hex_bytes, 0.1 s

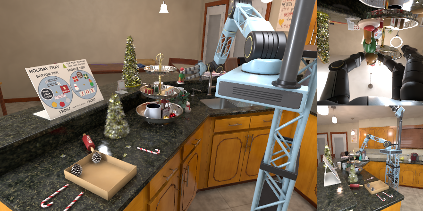R 194 327 1609, -97 13 -22, 22 -2 -98, 31, tips 0 -27 176, 30 95 176, 0 27 178, -30 95 177. Base. Camera 681, 1 35 94, 100 -1 0

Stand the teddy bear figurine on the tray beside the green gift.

81F8118D57D176B7FAE52800800800800800800800800800800800800800800800
